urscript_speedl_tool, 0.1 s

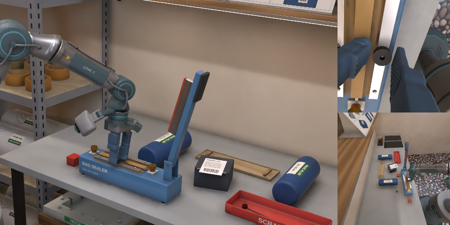R -150 758 1591, -7 99 -10, -58 -12 -80, 32. Base. Camera 854, 1 34 94, 100 -4 0

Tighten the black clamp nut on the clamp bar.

speedl(in_tool([0.029, -0.005, 0.003, 0.01, 0.21, -1.89]), a=5)
rq_move(163)
set_base([0.000, 0.000, 0.00])
